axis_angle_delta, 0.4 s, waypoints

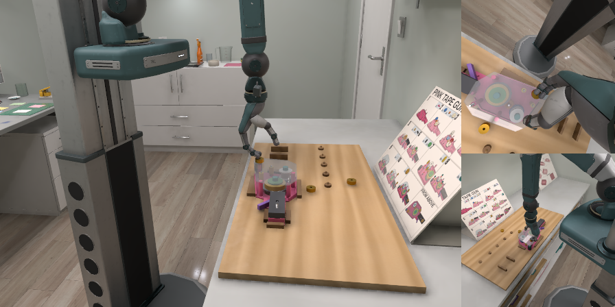R 412 116 118, 60 5 -80, -80 -6 -60, 52, tips 15 14 124, 24 81 125, 7 81 125. Base. Camera 771 -843 493, -41 84 -36, 90 43 -3

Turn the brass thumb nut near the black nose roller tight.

position: -0.2 -0.6 -0.9; rotation: 0.00 0.01 -1.00 19.7; gripper: 5.2; index: 0.0 0.0 0.0; middle: 0.0 0.0 0.0
base: 0.0 0.0 0.0
